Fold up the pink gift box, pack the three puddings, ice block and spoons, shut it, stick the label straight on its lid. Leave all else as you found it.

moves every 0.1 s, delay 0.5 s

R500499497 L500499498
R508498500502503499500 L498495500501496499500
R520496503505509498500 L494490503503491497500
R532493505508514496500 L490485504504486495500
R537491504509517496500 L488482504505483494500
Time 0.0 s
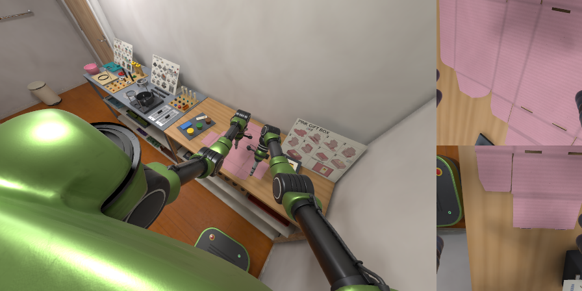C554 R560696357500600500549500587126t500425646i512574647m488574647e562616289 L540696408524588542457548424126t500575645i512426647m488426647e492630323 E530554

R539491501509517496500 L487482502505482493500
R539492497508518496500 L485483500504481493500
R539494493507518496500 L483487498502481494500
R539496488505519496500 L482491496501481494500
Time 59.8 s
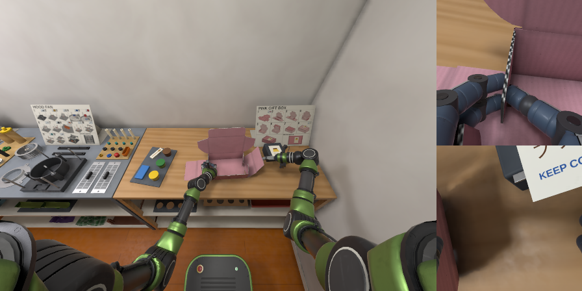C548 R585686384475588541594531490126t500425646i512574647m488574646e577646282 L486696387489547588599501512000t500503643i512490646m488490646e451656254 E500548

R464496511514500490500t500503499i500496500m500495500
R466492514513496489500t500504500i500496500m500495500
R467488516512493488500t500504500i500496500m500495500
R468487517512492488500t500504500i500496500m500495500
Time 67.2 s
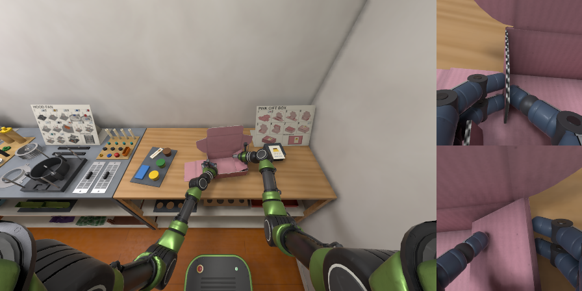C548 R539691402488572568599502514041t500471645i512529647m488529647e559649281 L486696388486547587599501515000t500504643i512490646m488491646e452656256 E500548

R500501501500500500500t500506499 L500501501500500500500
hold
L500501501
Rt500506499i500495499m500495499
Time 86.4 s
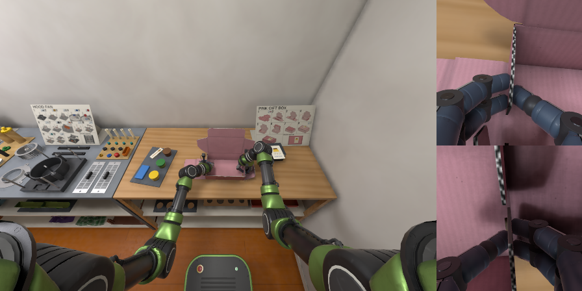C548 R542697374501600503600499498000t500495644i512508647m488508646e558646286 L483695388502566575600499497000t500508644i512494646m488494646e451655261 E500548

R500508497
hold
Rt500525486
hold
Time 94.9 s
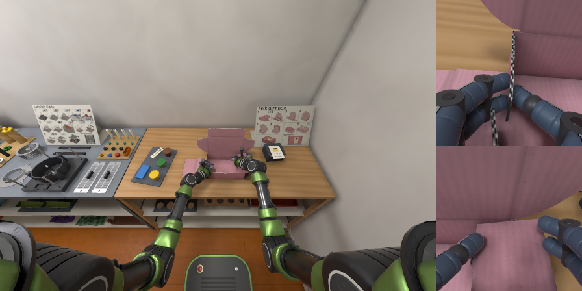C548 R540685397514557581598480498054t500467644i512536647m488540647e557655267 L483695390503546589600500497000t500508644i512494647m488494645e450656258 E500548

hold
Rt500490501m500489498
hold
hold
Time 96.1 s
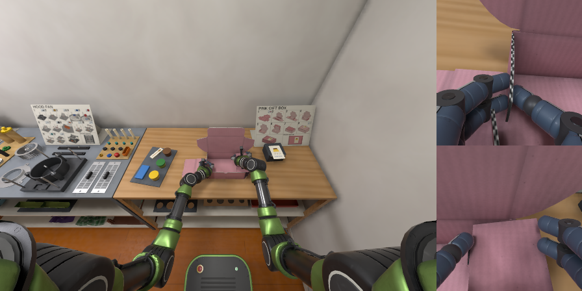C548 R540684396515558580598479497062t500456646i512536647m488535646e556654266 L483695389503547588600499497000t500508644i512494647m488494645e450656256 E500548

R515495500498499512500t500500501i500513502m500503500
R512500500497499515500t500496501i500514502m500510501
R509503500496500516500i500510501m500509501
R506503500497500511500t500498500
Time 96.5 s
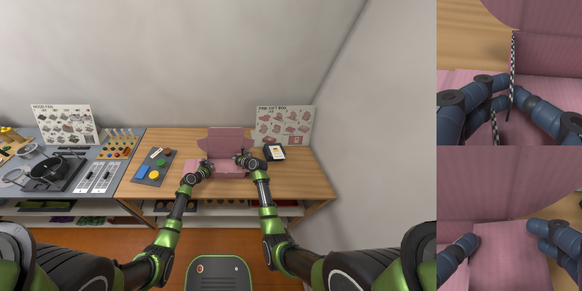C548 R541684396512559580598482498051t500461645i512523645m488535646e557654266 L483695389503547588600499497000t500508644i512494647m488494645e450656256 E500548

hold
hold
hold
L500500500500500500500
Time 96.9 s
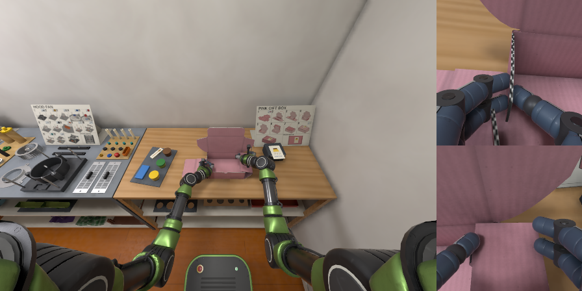C548 R546682396504562578600495499054t500462646i512533647m488533646e559654267 L483695389503547588600499497000t500508644i512494647m488494645e450656256 E500548

Rt500501500
hold
L500501500
hold
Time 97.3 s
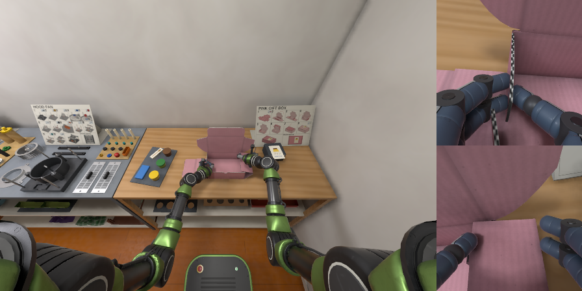C548 R547683396498564577600505499061t500460646i512538647m488538647e560654268 L483695389503547588600499497000t500508644i512494647m488494645e450656256 E500548

R500500498500500501500
R500502499500500506500t500501500 L500504498
R500504499499500511500 L500506498
R500505499498499515500 L500509498
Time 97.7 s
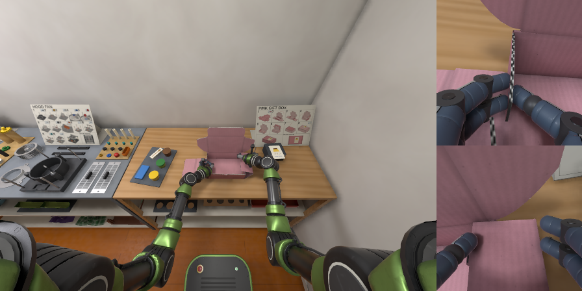C548 R547683396498564577600505499061t500460646i512538647m488538647e560654267 L483695388503548588600499497000t500508644i512494647m488494645e450656255 E500548

R500506499498499517500 L500511498
R498507500498499516500
R495509500497499515500t500500499
R488509500497499511500m500495500
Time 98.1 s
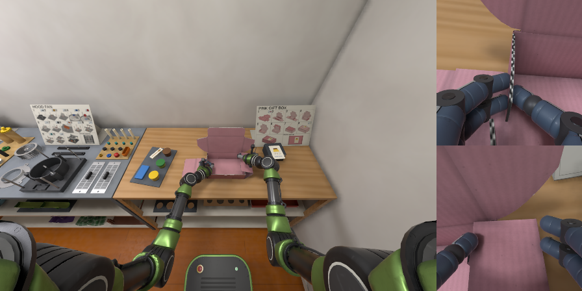C548 R547683395496564577600507499060t500461646i512538647m488538647e560654266 L483695388503548588600499497000t500508644i512494647m488494645e450656255 E500548

R484505501497499507500m500494500 L499511497
R481502500t500502500m500494500
R481501499498499502500m500494500
R486501499m500494500
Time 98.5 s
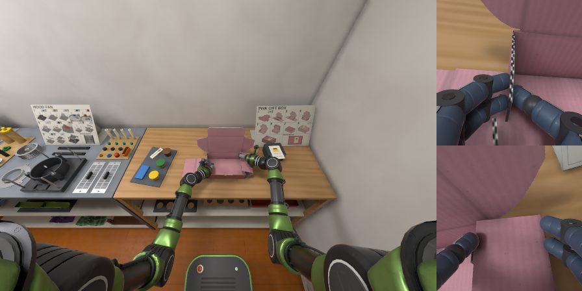C548 R547684396485564576597524500062t500461646i512538647m488542646e561653269 L482695389503547588600499497000t500508644i512494647m488494645e450656257 E500548

Rt500504500m500493500
Rt500505500i500498500
Rm500494500
Rm500493500
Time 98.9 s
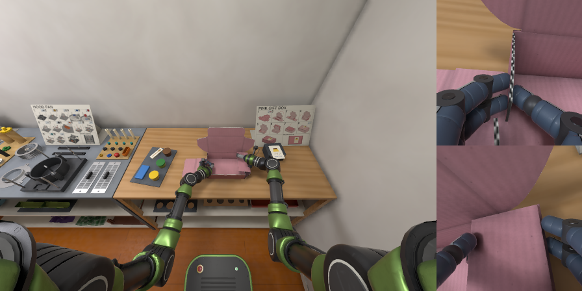C548 R543686396478564573594533500064t500459645i512539647m488540647e561653270 L482695389503547588600499497000t500508644i512494647m488494645e450656256 E500548

Rt500501500
R501494499498500498500t500498500i500502500m500495499
R504483498496499495500
R506471495493498492500t500497500m500496499
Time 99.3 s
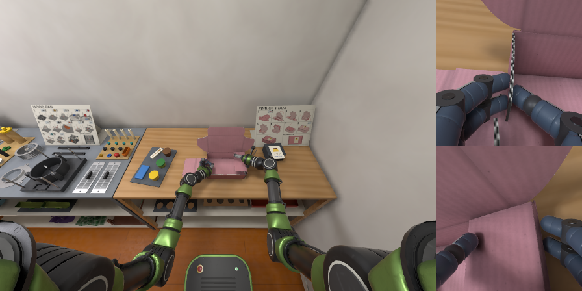C548 R539686396477565572594534500061t500461645i512538647m488539647e560653270 L482695389503547588600499497000t500508644i512494647m488494645e450656256 E500548

R507463492491498490500 L500511497
R504460488487497489500t500499500m500499500
R499459483484497488500m500503500
R494462479481497488500m500504500
R488468476480498488500
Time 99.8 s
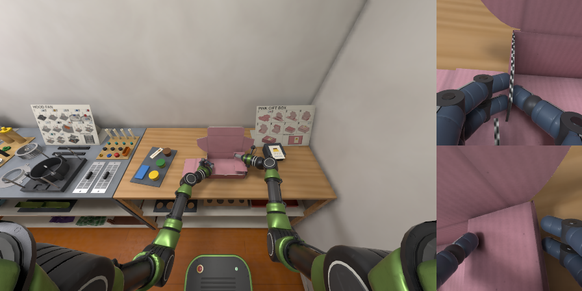C548 R540685395478567571595532500061t500460645i512539647m488538647e560653270 L482695389503547588600499497000t500508644i512494647m488494645e450656256 E500548

R481478473480498489500
R473489471480498490500
R471497472482499491500
R473502476484499493500
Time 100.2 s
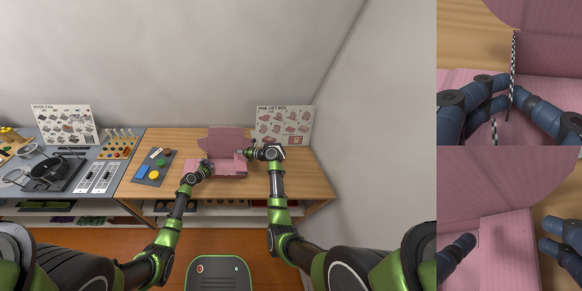C548 R541672392484577561598521500062t500459645i512540647m488536646e560652274 L482695389503547588600499497000t500508644i512494647m488494645e450656256 E500548

R480503482489499495500
hold
R495501496497500499500
hold
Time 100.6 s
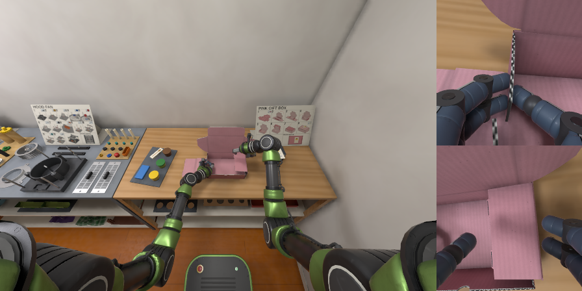C548 R536664382494590542600507499064t500459645i512540647m488539646e558649280 L483695389503547588600499497000t500508644i512494647m488494645e450656256 E500548

hold
R500500500
R499501498501500500500
R494505489503503500500
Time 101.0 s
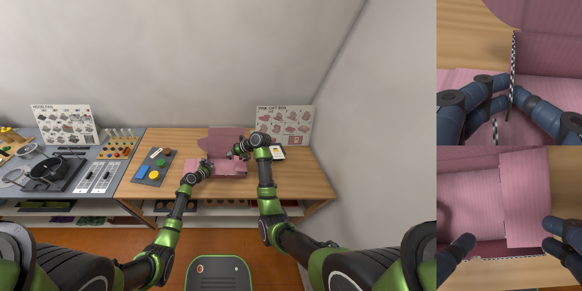C548 R529665375500596529600500500064t500459645i512540647m488539646e554648282 L483695389503547588600499497000t500508644i512494647m488494645e450656256 E500548

R487510478506506499500
R482514470508508499500
R479516465509509499500
R479517464510510499500
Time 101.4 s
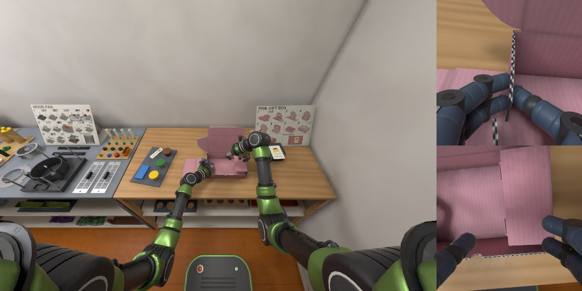C548 R529665375500596527600500499064t500459645i512540647m488539646e554648282 L483695389503547588600499497000t500508644i512494647m488494645e450656256 E500548

R479518465510510499500
R481520469510510499500
R483523474509509499500
R487526483509508498500
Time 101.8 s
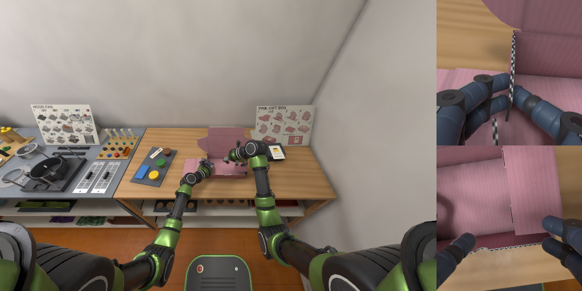C548 R525668368503594534600499493064t500459645i512540647m488539646e553652273 L483695389503547588600499497000t500508644i512494647m488494645e450656256 E500548

R491527492508506498500
R495528499507505498500
R497528502506505498500
R498528502506505499500
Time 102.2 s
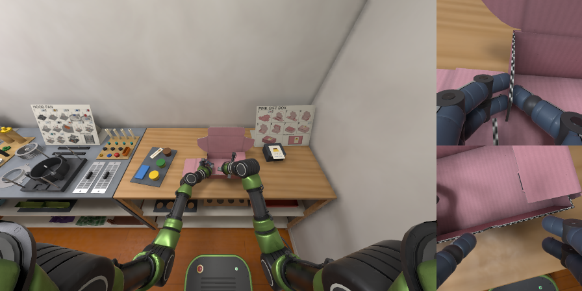C548 R518674357509590543598500481064t500459645i512540647m488539646e554656255 L483695389503547588600499497000t500508644i512494647m488494645e450656257 E500548

R497526503506505499500
R498518505 L500511498499500501500
R499510508 L500510498497499501500
R500504509 L500510499496499500500
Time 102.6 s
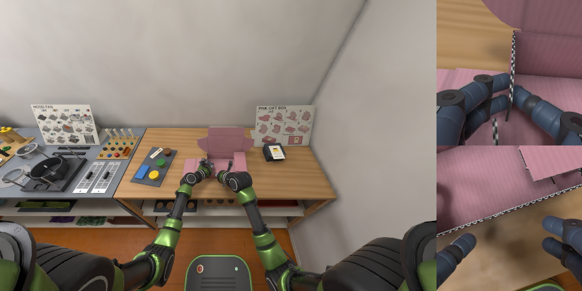C548 R515683354514585550596499473064t500459645i512540647m488539646e557657246 L483695389503547588600499497000t500508644i512494647m488494645e450656257 E500548

R500502510 L500509499496499500500
R500502511 L500509499496499500500
R500502511
R501501509 L501510499500500500500
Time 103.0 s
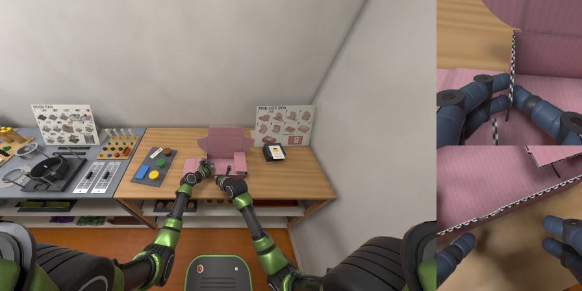C548 R515691356518582554595500468064t500459645i512540647m488539646e558657243 L483695389502548588600500498000t500508644i512494647m488494645e450656257 E500548

L501511498505500500500
Rt500498501 L501512498508500500500
L501513497509500500500
R500501502
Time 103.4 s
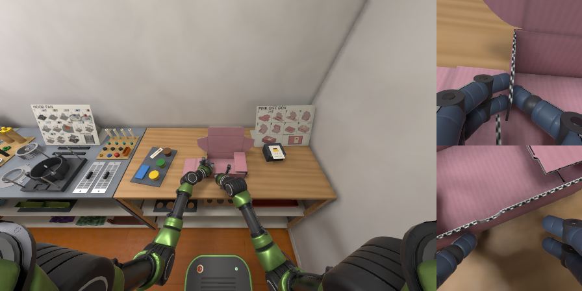C548 R515692359518582555595500469063t500460645i512540647m488539646e557657245 L483695390501551586600500499000t500508644i512494647m488494645e450656258 E500548

L501514497507500501500
hold
hold
Rt500498500 L502514498
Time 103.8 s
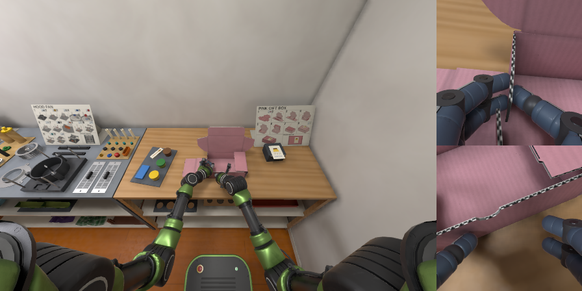C548 R515692360518582555595500469062t500460645i512540647m488539646e556657246 L483695390501547588600499499000t500508644i512494647m488494645e450656257 E500548

hold
R501497497t500508500i500492500m500492501
R503491488500498502500t500503500i500498500m500498501
R512486482501496504500t500514497i500490498m500490499
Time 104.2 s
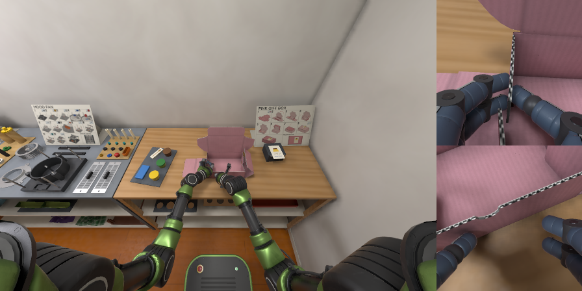C548 R515692360518582555595500469063t500459646i512540647m488539646e556657247 L482695390500544590600503498000t500508644i512494647m488494645e450656257 E500548

R526482481502494506500t500525493i500481496m500481496
R541481487503494508500t500505500i500495500m500495500
R554482495504493509500t500500502i500500501m500499501
R562483501504493510500t500492503i500504502m500504502
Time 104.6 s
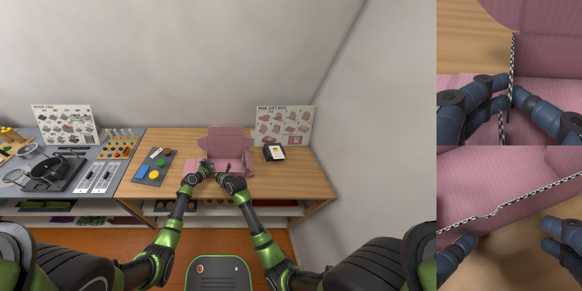C548 R515691360518582555595500469057t500462646i512536647m488536647e556657246 L482694390500544590600503498000t500508644i512494647m488494645e450656257 E500548

R565483504505492510500t500496501
R565484507505493510500
R564486513505493511500
R557492524505493511500
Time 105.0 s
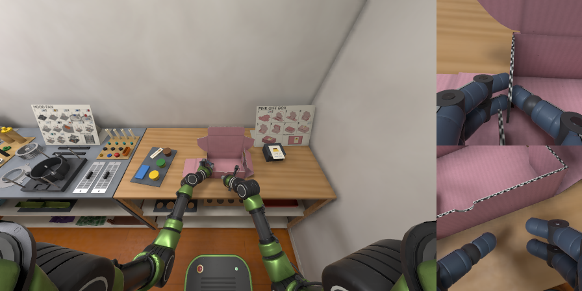C548 R524685354508581558596508475031t500477643i512525645m488525646e560657238 L482694390500544590600503498000t500508644i512494647m488494645e450656257 E500548

R546500538506494510500
R533507549506495510500
R524511556505497509500
R518513559505497509500
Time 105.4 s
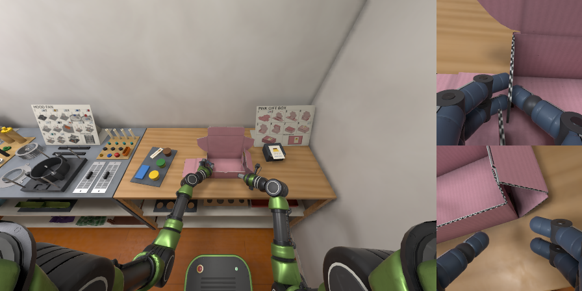C548 R545679355493578562596521485039t500471645i512528647m488528647e557657234 L482694390500544590600503498000t500508644i512494647m488494645e450656257 E500548

R516513559505497508500
R509514555505498507500
R499515548504499505500
R486514538503500503500
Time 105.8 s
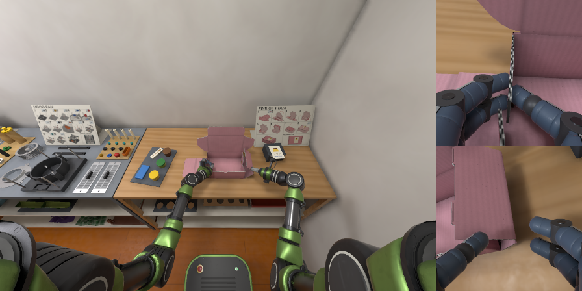C548 R560679367478572566594534494040t500471645i512528647m488528647e559657247 L482694390500544590600503498000t500508644i512494647m488494645e450656257 E500548

R476512527
R471508517
R469504509501501499500
R468503504
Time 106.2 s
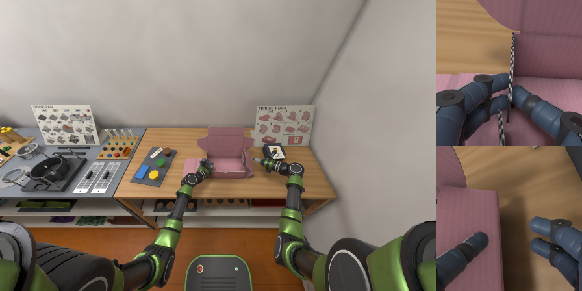C548 R564683386469565569590543499040t500471645i512528647m488528647e566654265 L482694390500544590600503498000t500508644i512494647m488494645e450656257 E500548

R467502502
R469502502500500498500
R472501502500500496500
R476502502500500493500
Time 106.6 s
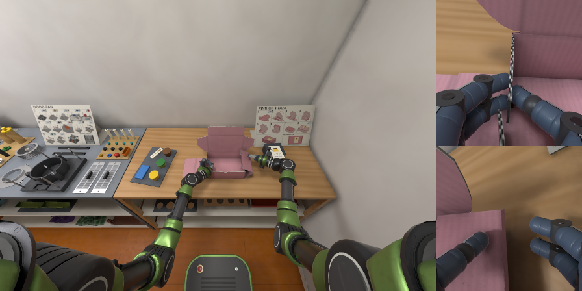C548 R557686395468563571589545500040t500471645i512528647m488528647e567651274 L482694390500544590600503498000t500508644i512494647m488494645e450656257 E500548

R480503502499500491500
R485505502499499487500t500499501
R490508502498499483500
R493511502498499480500
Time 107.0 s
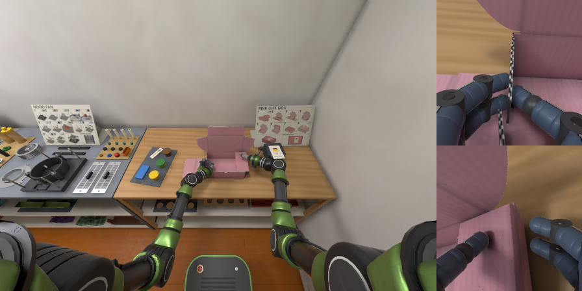C548 R547687396470563571590544499040t500471645i512528647m488528647e564652272 L482694390500544590600503498000t500508644i512494647m488494645e450656257 E500548

R495513503499500478500
R496515502499500477500t500501500 L502515497
R497516503499500477500
R498516502499500478500
